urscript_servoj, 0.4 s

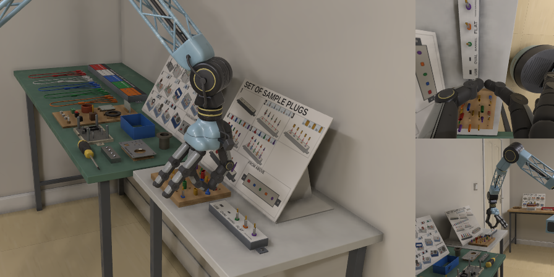R joints -25 47 -40 105 43 44 130, 709 -50 94, 0 0 -100, -98 -20 0, 0, tips 0 -14 174, 30 122 159, 0 9 175, -30 122 159. Torso joints 528. Camera 367 -1214 676, 26 90 -36, 96 -27 3
servoj([-0.4354, 0.8218, -0.6934, 1.8403, 0.7450, 0.7611, 2.2764])
rq_move(255)
set_thumb([0.000, -0.014, 0.174])
set_index([0.030, 0.122, 0.159])
set_middle([0.000, 0.009, 0.175])
set_ring([-0.030, 0.122, 0.159])
set_torso([0.528])

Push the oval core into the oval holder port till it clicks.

servoj([-0.5901, 0.8350, -0.7171, 1.8672, 0.6918, 0.8315, 2.4382])
rq_move(239)
set_thumb([0.000, -0.017, 0.176])
set_index([0.030, 0.125, 0.157])
set_middle([0.000, 0.015, 0.178])
set_ring([-0.030, 0.125, 0.157])
